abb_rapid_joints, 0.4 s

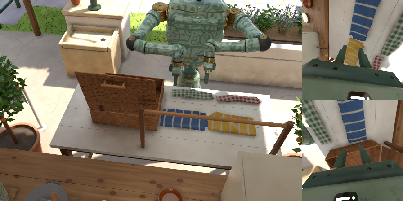R joints 78 29 -81 110 -147 115 131, 420 -91 284, 15 0 -99, 99 -1 15, 40. L joints 96 31 -104 127 90 -99 41, 401 95 295, 43 0 -90, -90 0 -43, 36. Torso joints 498. Base. Camera 1702 -59 1474, -68 -10 -73, -14 99 0
T_ROB_R: MoveAbsJ [78.0,29.2,-81.3,110.5,-147.2,115.4,131.1], vmax, fine, tool0;
T_ROB_R: g_MoveTo 39.6;
T_ROB_L: MoveAbsJ [95.6,31.2,-103.7,127.5,90.1,-99.2,40.8], vmax, fine, tool0;
T_ROB_L: g_MoveTo 36.4;
Set_torso [498.3];
Set_base [0.0,0.0,0.0];

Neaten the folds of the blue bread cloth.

T_ROB_R: MoveAbsJ [75.2,27.0,-88.0,106.0,-148.6,109.4,133.9], vmax, fine, tool0;
T_ROB_R: g_MoveTo 40.1;
T_ROB_L: MoveAbsJ [87.3,30.7,-104.9,120.3,84.6,-93.2,34.0], vmax, fine, tool0;
T_ROB_L: g_MoveTo 40.4;
Set_base [0.1,0.0,0.0];
